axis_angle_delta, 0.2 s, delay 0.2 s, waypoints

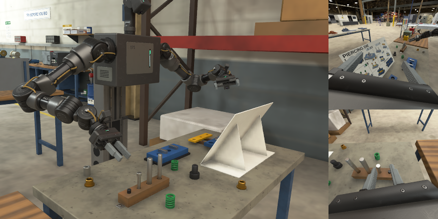R 526 -510 145, 86 5 -51, 13 -98 13, 36. L 512 308 326, 51 -85 -16, -85 -47 -22, 110. Camera 1187 -1156 506, -59 78 -21, 79 61 4

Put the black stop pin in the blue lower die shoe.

right position: 2.5 -1.1 -5.3; rotation: 0.38 0.36 -0.85 16.5; gripper: 3.5
left position: 0.0 -0.1 0.0; rotation: -0.08 -0.02 1.00 0.5
